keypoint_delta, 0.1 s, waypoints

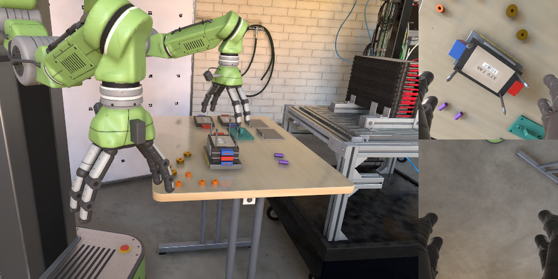R -122 260 450, 0 100 0, 74 0 68, 126, tips 18 -74 147, 18 74 147, -18 74 147, -18 -74 147. L 61 246 940, -1 100 0, -65 0 76, 126, tips 18 79 144, 18 -78 144, -18 -78 144, -18 78 144. Base. Camera 1099, 2 33 94, 100 -5 0

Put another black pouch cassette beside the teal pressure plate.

R500500500501499499499500502 L501551500499500499498500499t500499500i500500500m500500500r500500500 B500500500
